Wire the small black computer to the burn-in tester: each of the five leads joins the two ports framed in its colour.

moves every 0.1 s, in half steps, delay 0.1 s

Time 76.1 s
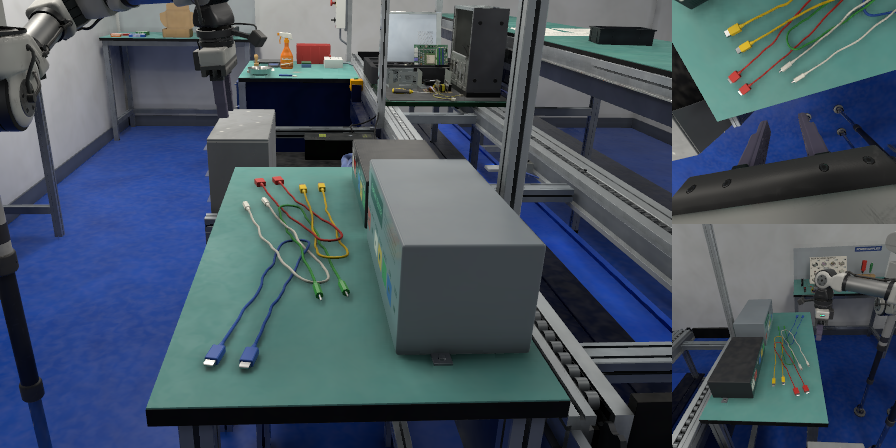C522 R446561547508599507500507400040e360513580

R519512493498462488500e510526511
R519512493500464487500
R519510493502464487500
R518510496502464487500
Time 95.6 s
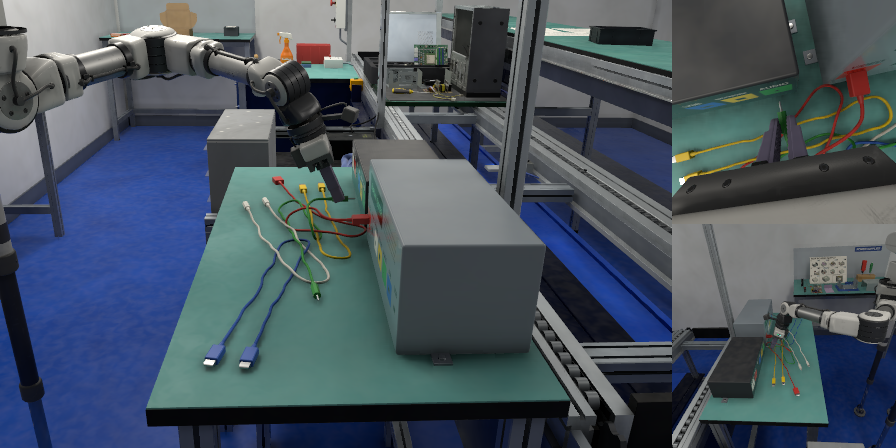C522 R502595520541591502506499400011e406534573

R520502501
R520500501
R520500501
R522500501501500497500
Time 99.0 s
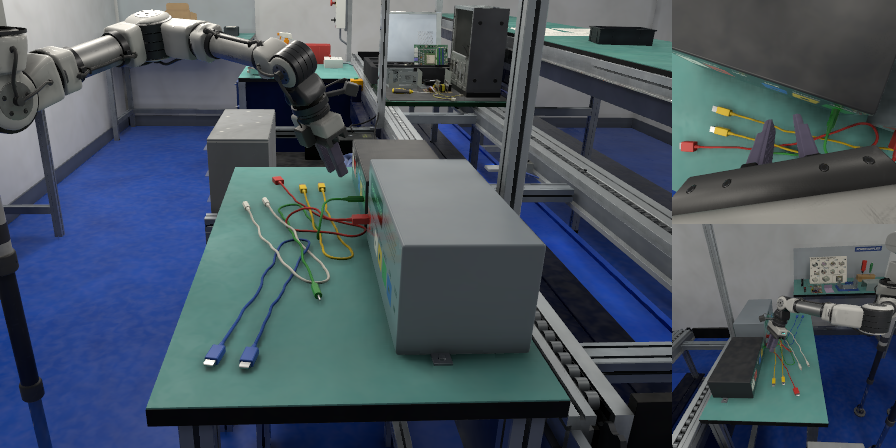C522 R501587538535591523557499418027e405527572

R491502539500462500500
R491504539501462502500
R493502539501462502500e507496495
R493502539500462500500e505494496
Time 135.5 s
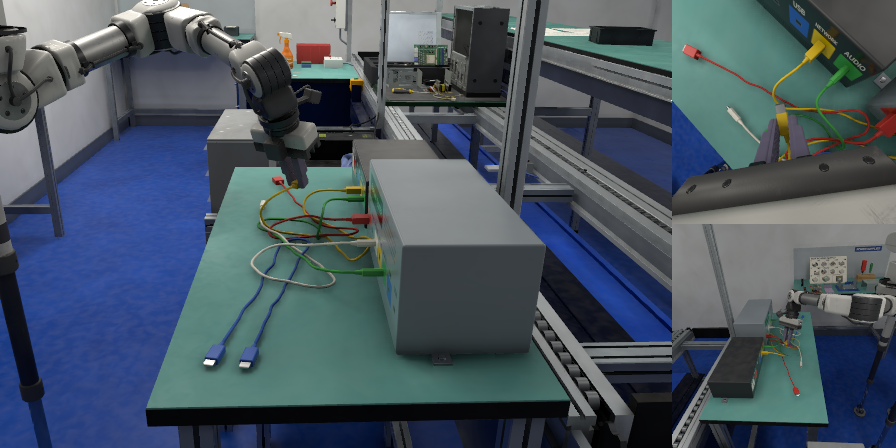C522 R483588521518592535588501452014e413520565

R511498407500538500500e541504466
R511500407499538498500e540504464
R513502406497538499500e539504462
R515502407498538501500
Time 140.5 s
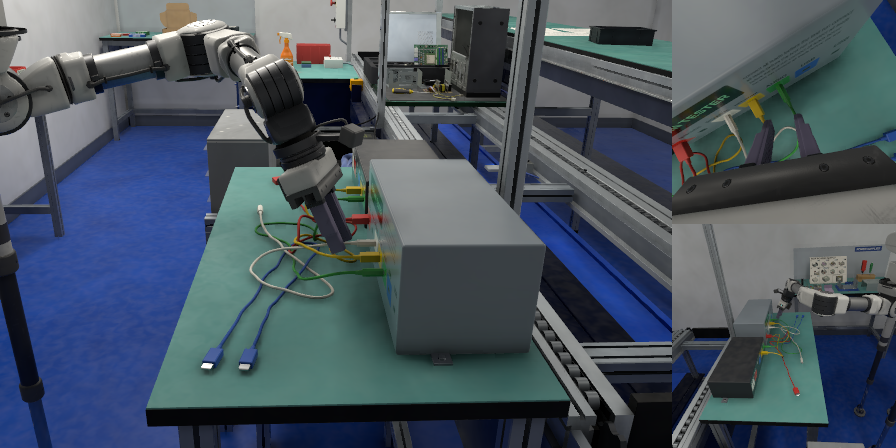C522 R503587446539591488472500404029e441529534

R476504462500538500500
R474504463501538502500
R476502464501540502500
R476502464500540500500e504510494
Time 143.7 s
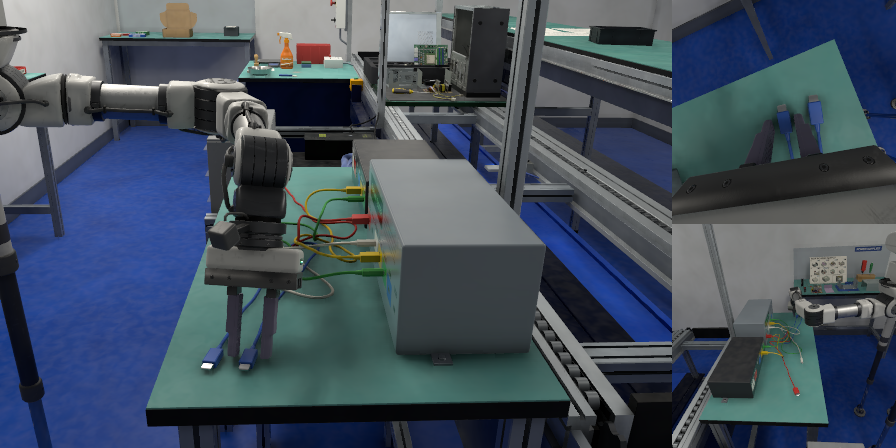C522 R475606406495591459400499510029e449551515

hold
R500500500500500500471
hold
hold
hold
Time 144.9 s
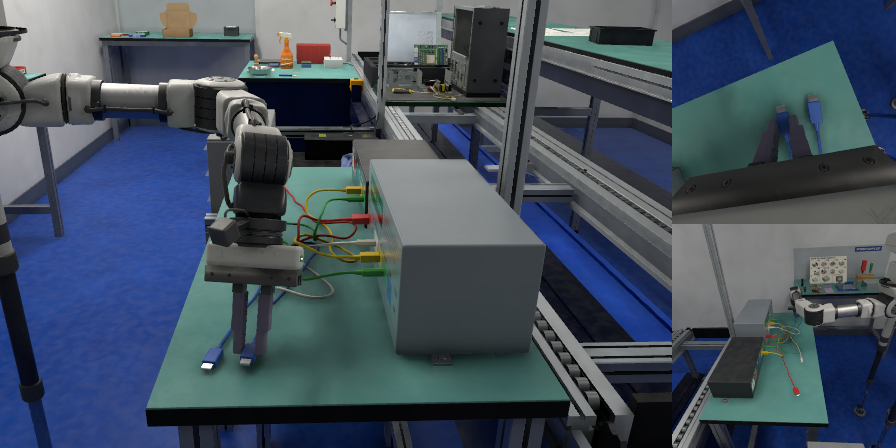C522 R475603407496591459400499509016e449550515

R511428524500480500500
R516452522500470500500
R519476517500464500500
R521494516500462500500
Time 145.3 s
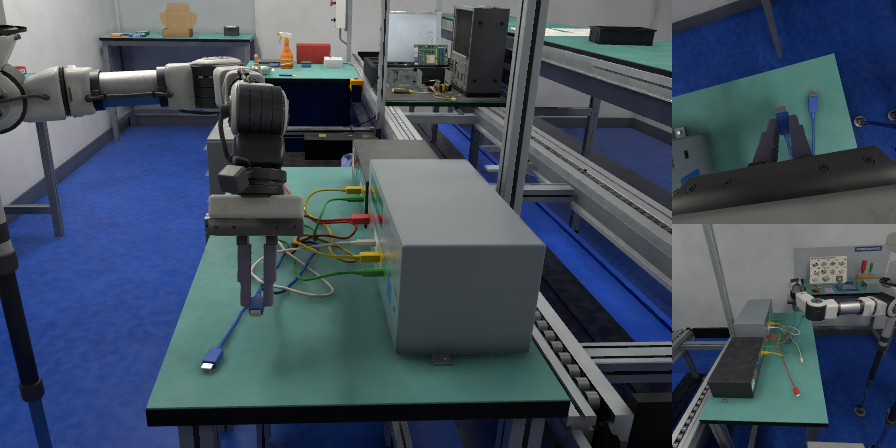C522 R478591411503591459400500493016e448542520

R520498514500462500500e495476510
R518500515502462499500
R518498515502460499500
R518498515500460500500
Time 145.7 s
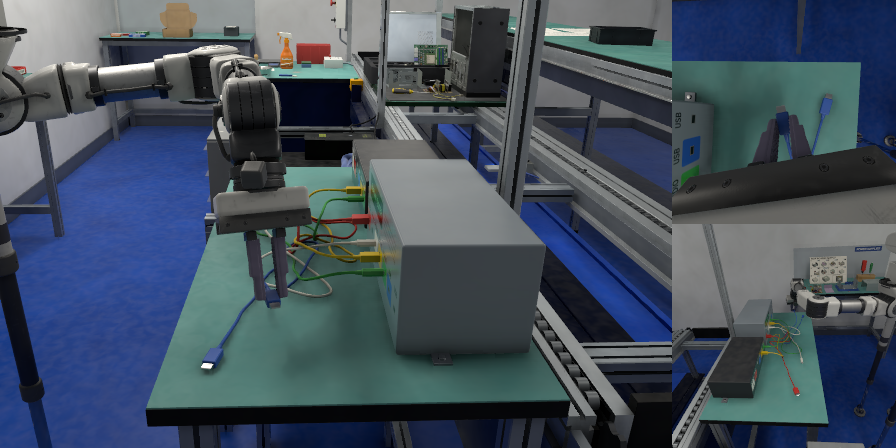C522 R482590414512591461405500469016e447538522

R519500517500462500500
R519500517500462500500
R519500517500462500500e497478499
R519498517500460500500
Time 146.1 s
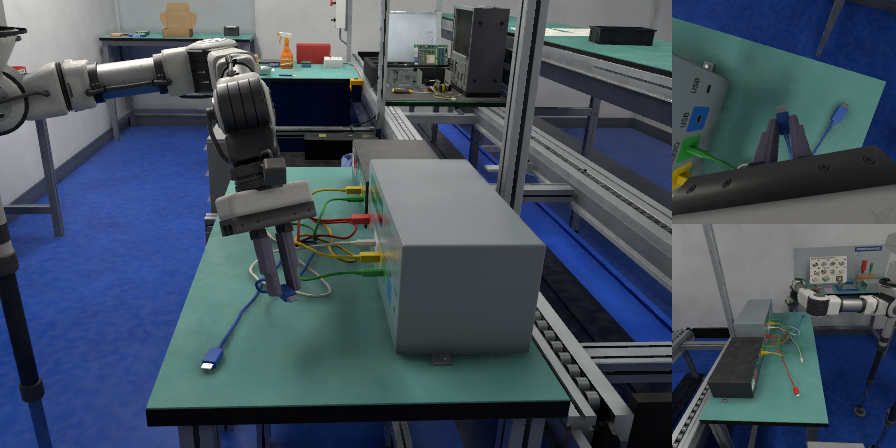C522 R486590418524591467420500440016e446535523

R519498517500460500500
R518498515500462500500
R517500517502462499500
R517500517502460499500e500482489
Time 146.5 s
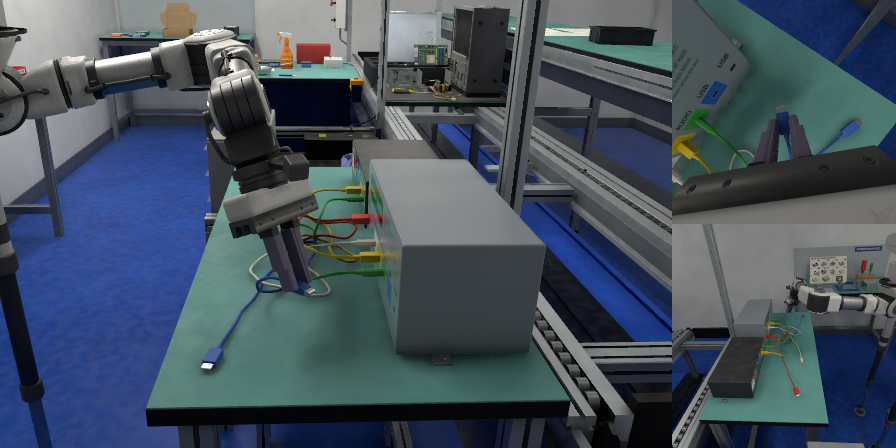C522 R489590421531591474437500422016e446532522

R517498517500460500500e500482489
R516498515500462500500e502486487
R517500517500462500500e502490487
R517500517500462500500
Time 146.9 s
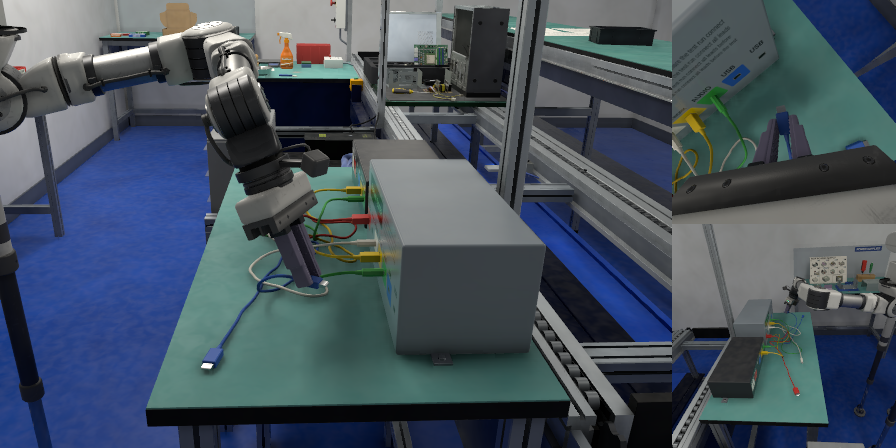C522 R493590425538592486465500406016e446528520

R517500517500460500500
R521504516500462500500
R526512514500466500500
R538526512500472500500
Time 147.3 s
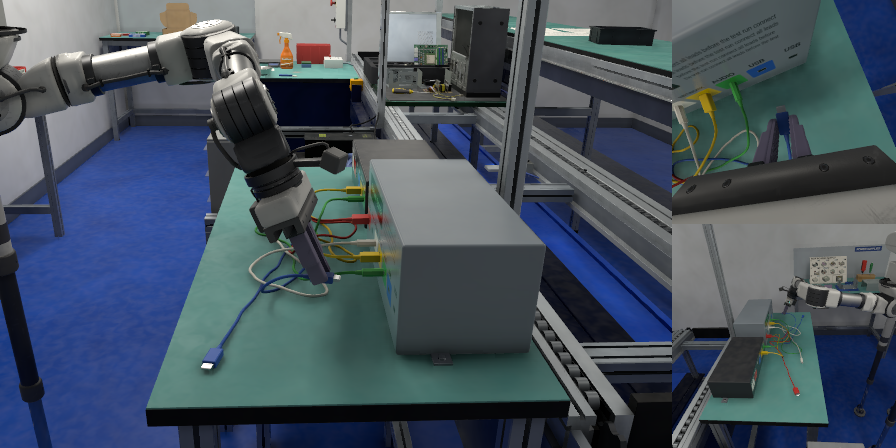C522 R497590428540592497492500400016e447528516

R549532506500478500500e509514471
R551524505500486500500
R541508502
R524500502
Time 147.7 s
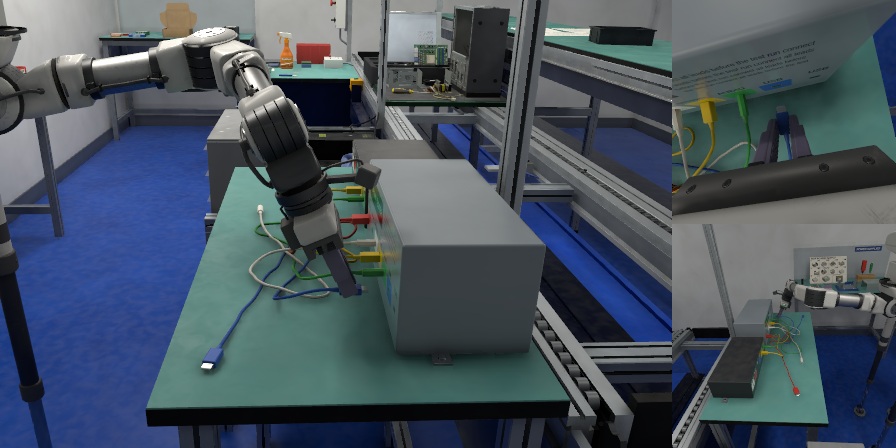C522 R507596430539592503506500400016e449531511

hold
R502500499
R500500500
hold
R508500499
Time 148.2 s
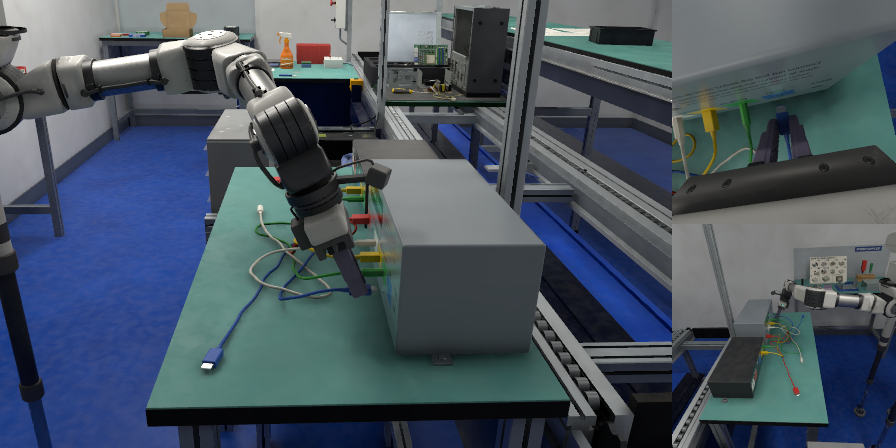C522 R509595430540592502506500400016e449532510

R516500498
R519500499
R517500500
R517500500501500497500
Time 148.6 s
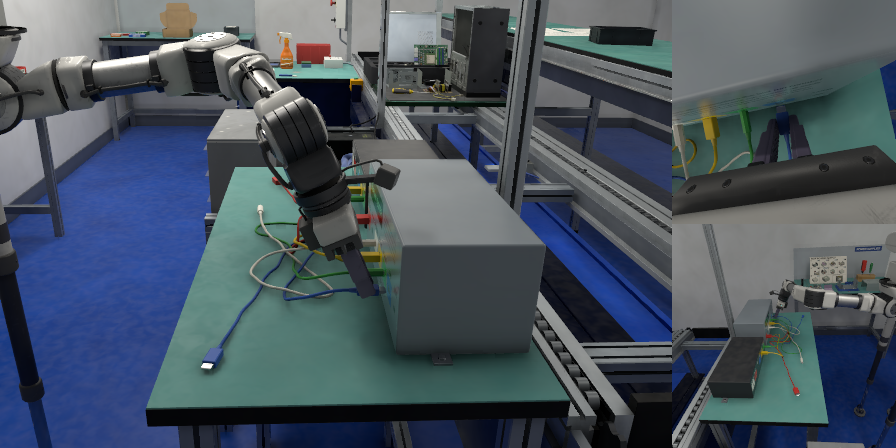C522 R512596430540592502506500400016e449532509

R520500501
R522502503501500496500
R528502501
R526502501
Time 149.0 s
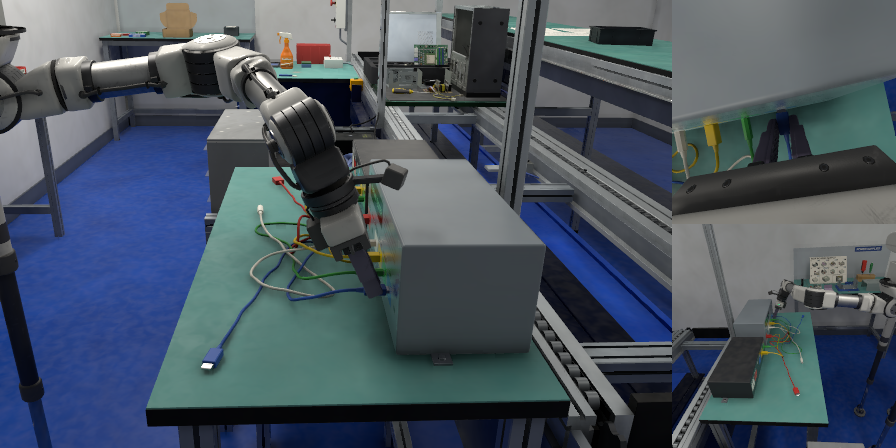C522 R514596430540592503506501400016e449533508

hold
hold
R507502502e498492505
R500502500
R498502501
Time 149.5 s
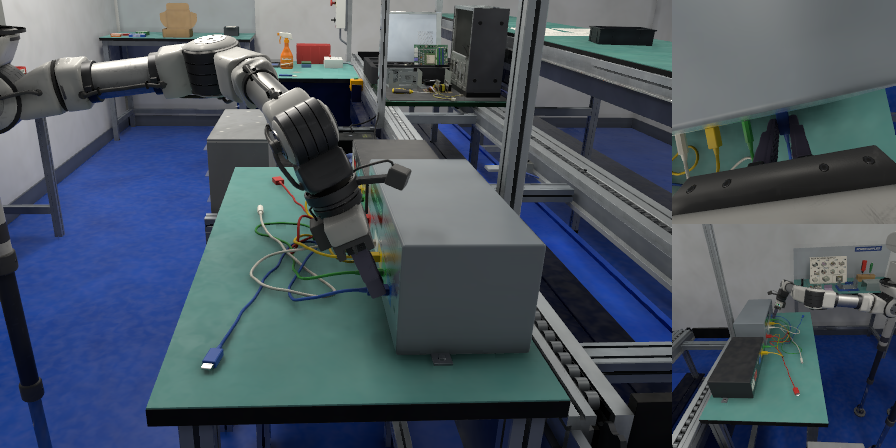C522 R515596430540592503506501400016e449533507

hold
hold
R498500501500500500512
hold
hold
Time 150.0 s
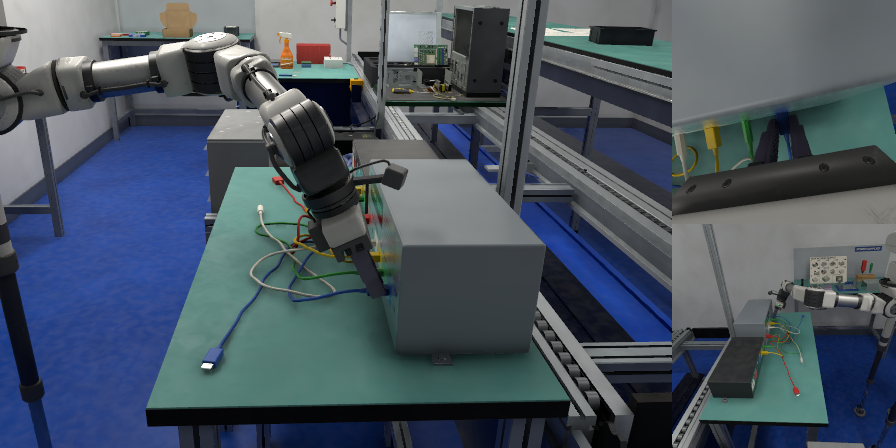C522 R515596430542591503506500400016e449532508

hold
R500500500
hold
R497496499
R487476498
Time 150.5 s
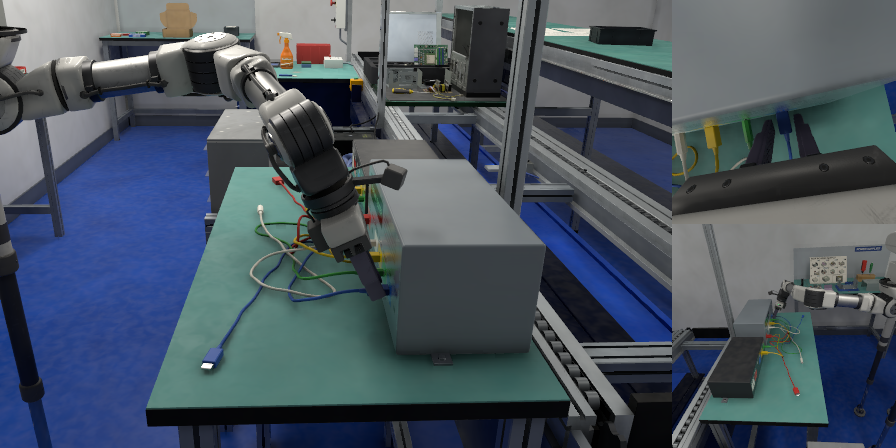C522 R515596430542591503506500400028e449532508

R473456497500504500500
R464456494500516500500
R459468487500528500500e491476527
R462486484501536502500
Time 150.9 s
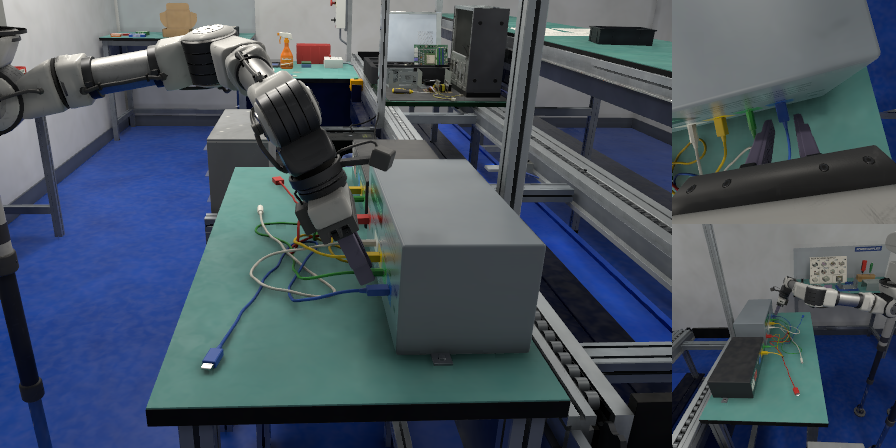C522 R510589429542591501501500400028e448529511

R466496483501538502500
R468504482501538502500
R469504484500538500500
R468502482500540500500e496506523
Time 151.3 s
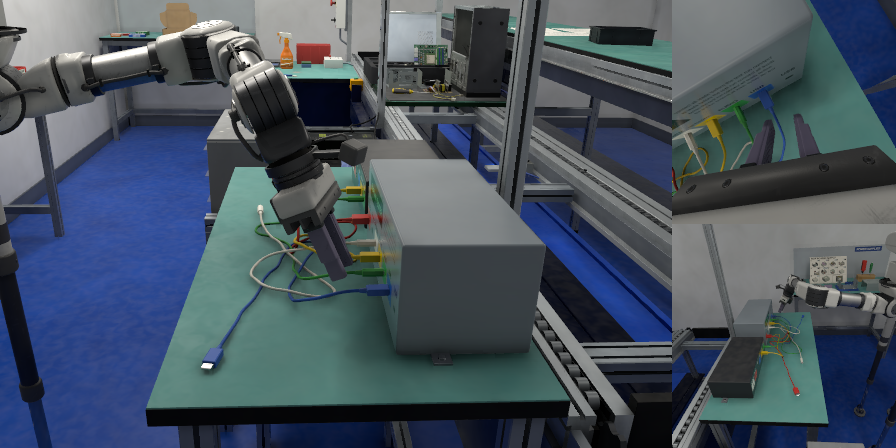C522 R502587426540591490475500403028e447528516

R466502483500540500500e496504518
R466502483501540502500e496506518
R467504484501540502500e497510516
R467502484500538500500
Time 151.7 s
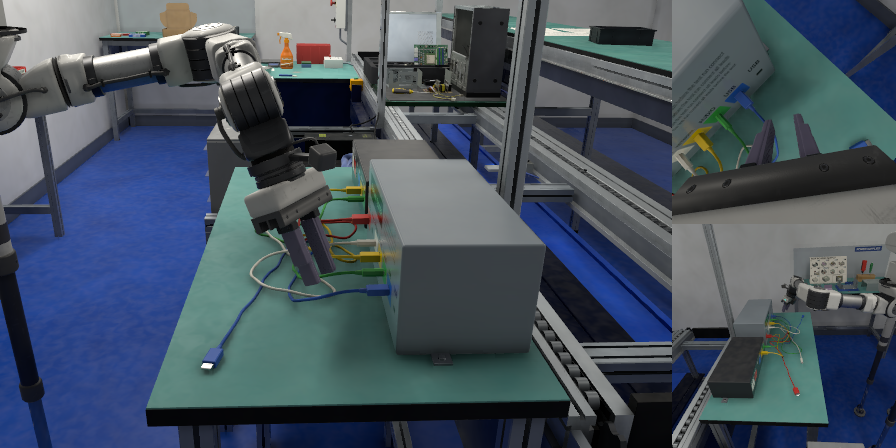C522 R495587422536591479448500415028e446529520

R466502483500538500500
R466502483501540502500
R467502484501540502500
R465502485501538502500e500514506
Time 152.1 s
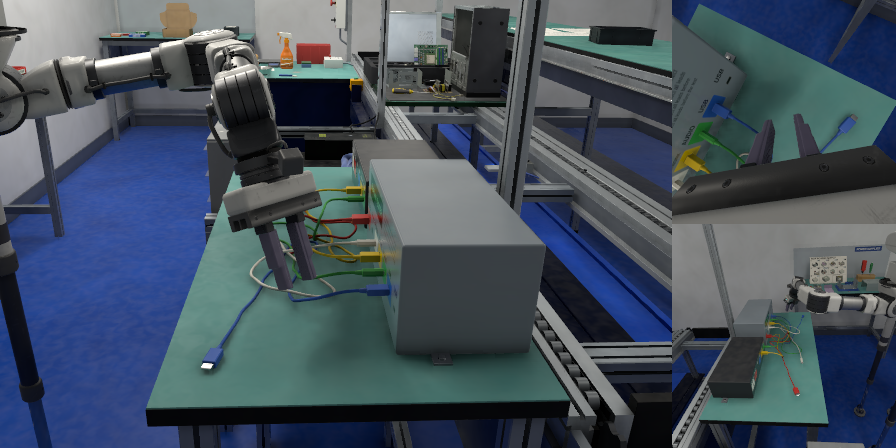C522 R488588418528591470426500433028e446532522

R465502485500538500500e501510502
R467502484500540500500e501510502
R467502484501540502500
R465504485501538502500
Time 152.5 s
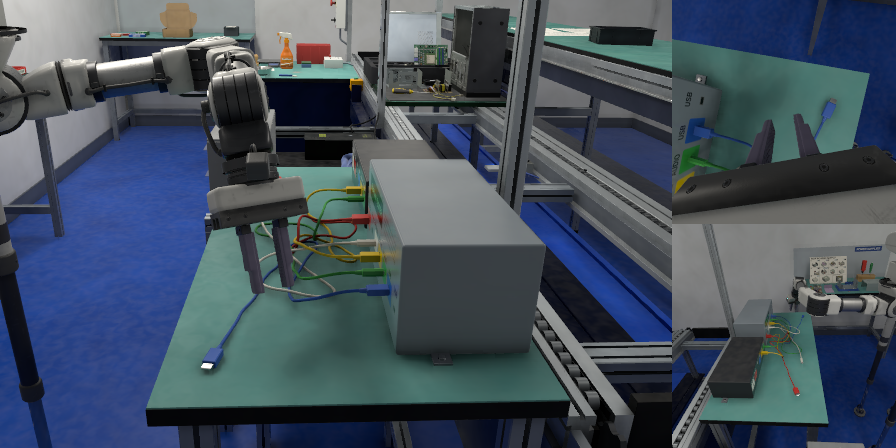C522 R481588415518591463410500457028e446535523

R465506485500538500500
R463510486500540500500
R463516486501540502500e504518492
R464524488501538502500
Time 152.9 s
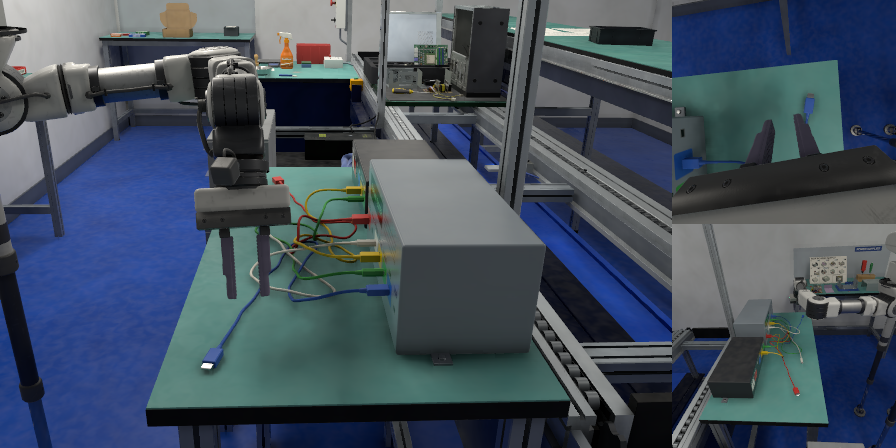C522 R474589412506591460401500484028e447539522

R464530488500536500500
R469526490500530500500
R478520493500522500500
R488510496500512500500
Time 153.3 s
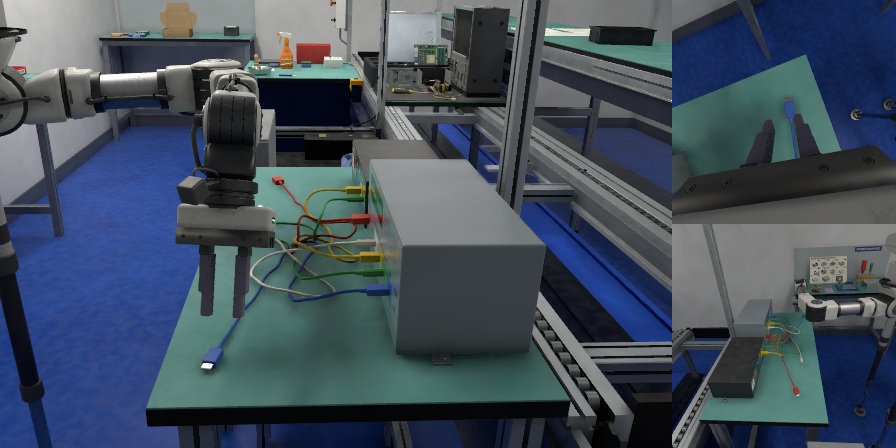C522 R466595409496591460400500510028e448544520

R496504499
hold
hold
R501516496
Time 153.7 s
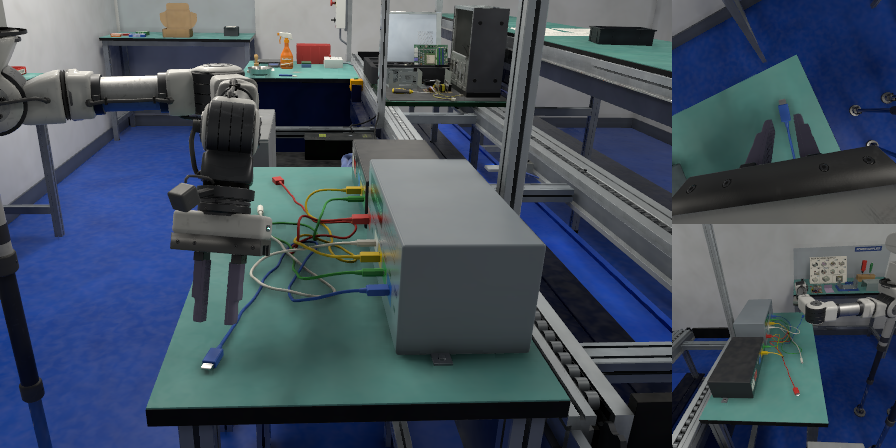C522 R465596409493591460401500515028e448545520

R500532489
R500538487e503512486
R498534490
R497530492
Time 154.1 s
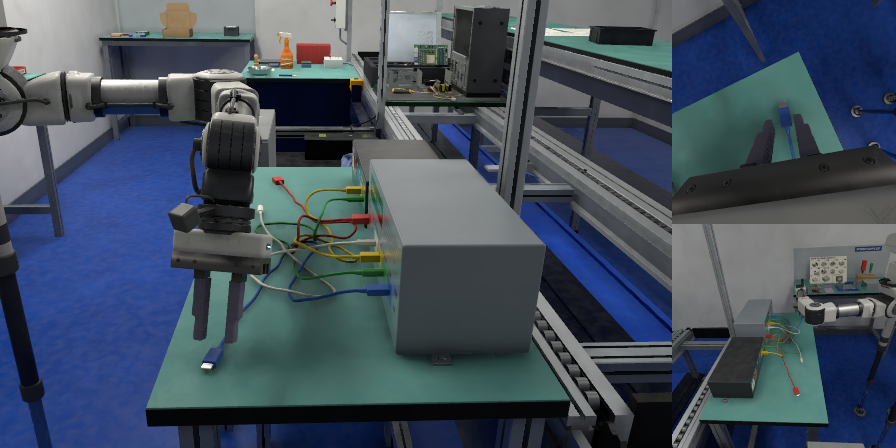C522 R465601407493591460401499515028e448548518

R497526492
R499516496
hold
hold
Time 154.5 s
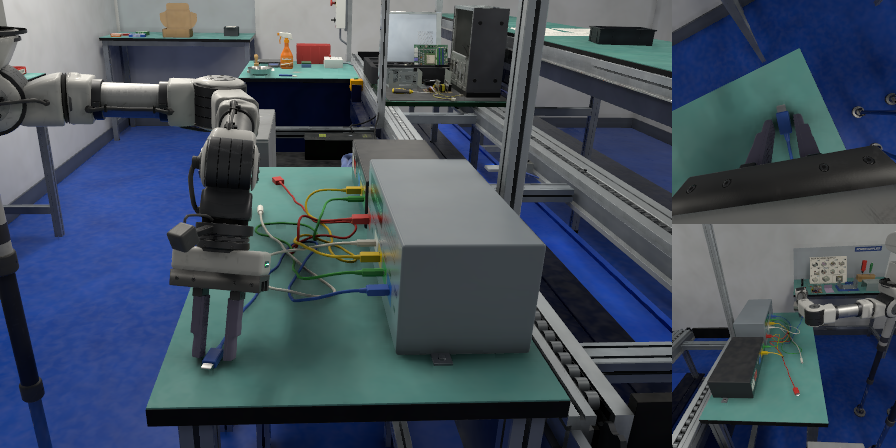C522 R464607406493591460401500515028e448550517

R500500500500500500472
hold
hold
hold
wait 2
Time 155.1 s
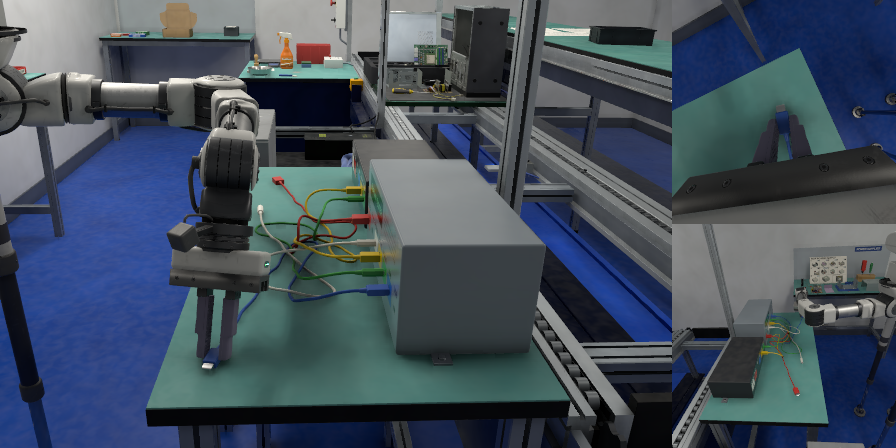C522 R464607406494591460401500515016e448550517

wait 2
R503474508
R504446518500498500500e497468516
R507430536500494500500
R508432552500486500500
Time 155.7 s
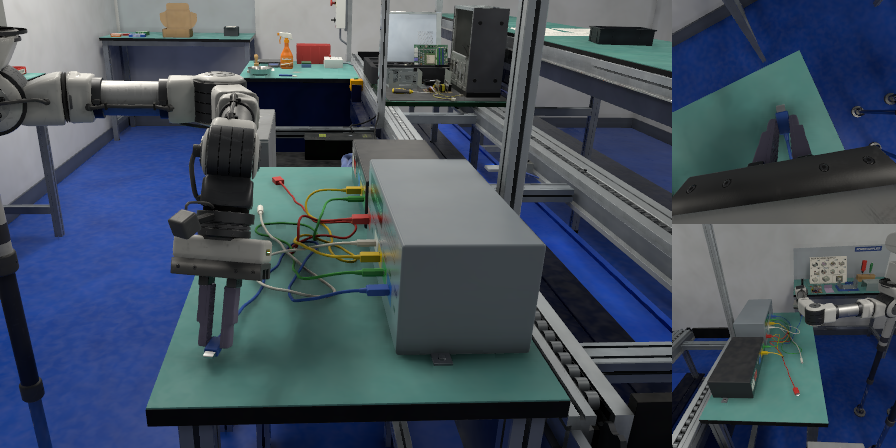C522 R465601407494591460401500515016e448547519

R515450576500476500500
R519472593500470500500e466478583
R522490603501466502500e458482590
R521496605501462502500e452488590
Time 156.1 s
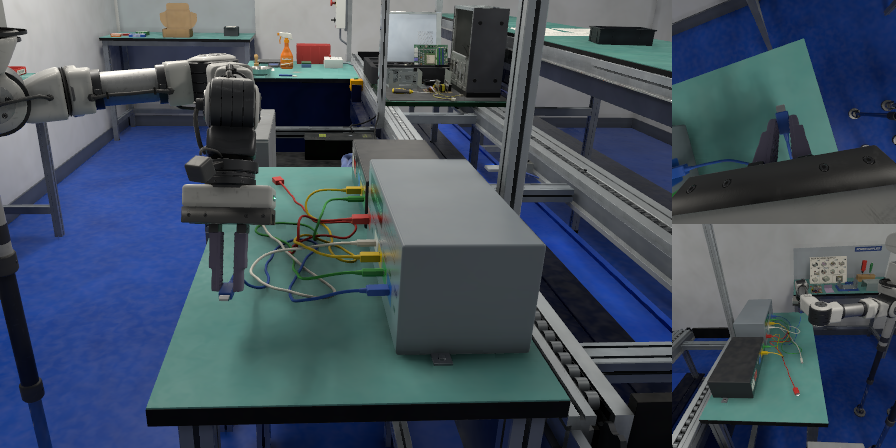C522 R468591422500591459400500499016e443542533

R521500605500462500500e447490583
R521500605500462500500e442488581
R521502605502462499500
R521498605500462500500
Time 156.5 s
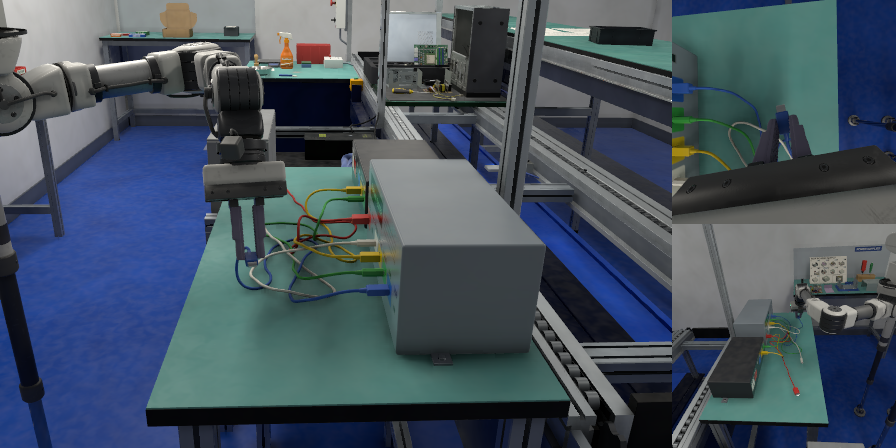C522 R471590442510591460403500475016e432539551

R521500605501462502500e438492563
R522500607501462502500
R519500606502462499500
R519500606502462499500e436494547
